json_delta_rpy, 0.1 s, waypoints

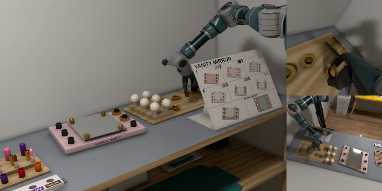R 66 -640 59, 0 0 -100, -97 -23 0, 41, tips 15 18 124, 24 72 125, 7 74 126, -10 40 60, -21 39 55. Base. Camera 1253 727 677, -52 -79 -32, -82 57 -7

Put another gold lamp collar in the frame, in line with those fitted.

{"arm": {"position": {"x": 75.3, "y": 20.8, "z": 60.0}, "rotation": {"roll": 0.0, "pitch": -0.2, "yaw": 8.5}, "grip": 0.27, "thumb": {"thumb_x": 0.9, "thumb_y": 11.8, "thumb_z": -2.0}, "index": {"index_x": -0.6, "index_y": -5.4, "index_z": -0.9}, "middle": {"middle_x": -0.2, "middle_y": -6.8, "middle_z": -1.5}, "ring": {"ring_x": 0.0, "ring_y": 0.6, "ring_z": -2.6}, "little": {"little_x": -0.2, "little_y": 1.1, "little_z": -2.7}}}
